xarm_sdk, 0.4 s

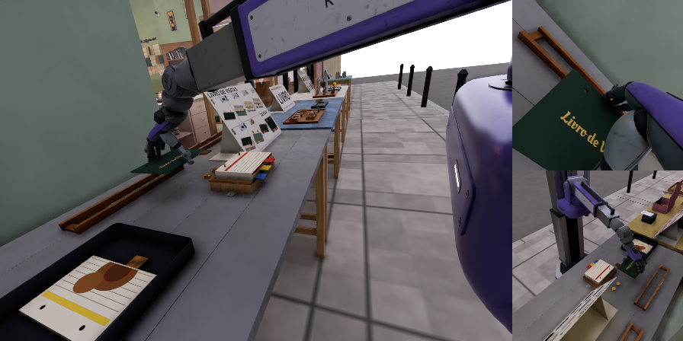R 748 -39 906, 2 -12 -99, 97 23 -1, 93, tips 15 -22 117, 21 115 113, 4 115 117, -12 114 114, -28 105 96. Base. Camera 176 306 1107, 57 -73 -39, -81 -57 -12
arm.set_servo_cartesian([747.8, -39.3, 905.6, -179.4, 7.0, 103.5])
arm.set_gripper_position(850)
arm.move_thumb(14.8, -21.9, 116.7)
arm.move_index(21.1, 114.5, 112.6)
arm.move_middle(4.0, 114.7, 117.1)
arm.move_ring(-12.3, 114.4, 114.1)
arm.move_little(-28.3, 105.0, 96.0)
base.move(0.0, 0.0, 0.0)

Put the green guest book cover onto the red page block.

arm.set_servo_cartesian([673.5, -133.9, 905.6, -179.2, 6.5, 103.1])
arm.move_thumb(14.3, 3.3, 123.7)
arm.move_index(21.1, 97.8, 118.5)
arm.move_middle(4.0, 106.0, 119.1)
arm.move_ring(-11.4, 109.3, 116.1)
arm.move_little(-28.3, 105.3, 95.6)
